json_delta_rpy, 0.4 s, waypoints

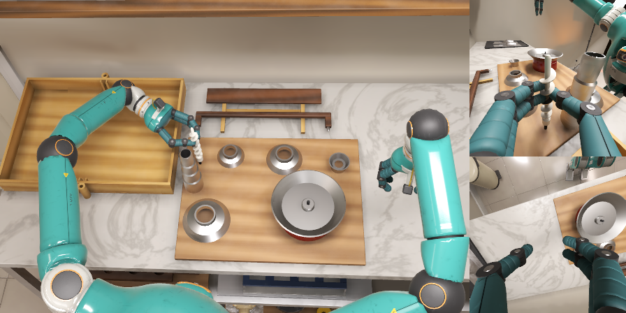R 486 -409 1155, 0 0 -100, 0 100 0, 46, tips 0 -32 145, 12 31 146, -12 31 146. L 572 136 996, -29 -93 -24, -96 29 0, 2, tips 0 9 144, 12 -10 146, -12 -10 145. Base. Camera -143 -283 2282, 46 20 -86, 28 -96 -7

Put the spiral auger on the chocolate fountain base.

{"right": {"position": {"x": 0.0, "y": 0.0, "z": 0.1}, "thumb": {"thumb_x": 0.0, "thumb_y": -0.3, "thumb_z": 0.1}, "index": {"index_x": 0.0, "index_y": 0.4, "index_z": 0.1}, "middle": {"middle_x": 0.0, "middle_y": 0.4, "middle_z": 0.1}}, "left": {"position": {"x": 2.7, "y": -18.1, "z": 9.3}, "rotation": {"roll": 0.2, "pitch": -0.4, "yaw": 0.0}, "grip": 0.00, "thumb": {"thumb_x": 0.0, "thumb_y": -11.0, "thumb_z": -4.7}, "index": {"index_x": 0.0, "index_y": 10.0, "index_z": -4.0}, "middle": {"middle_x": 0.0, "middle_y": 8.9, "middle_z": -3.9}}}
